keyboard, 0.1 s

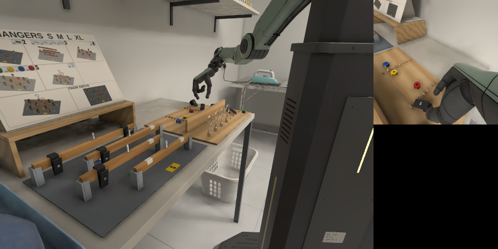R 92 263 1148, 8 91 -41, -98 15 16, 19, tips 19 29 149, 20 83 150, 8 52 90, -13 48 79. Base. Camera 346, 1 36 93, 100 -2 0

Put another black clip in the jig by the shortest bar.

> f9 s3 j2 x1
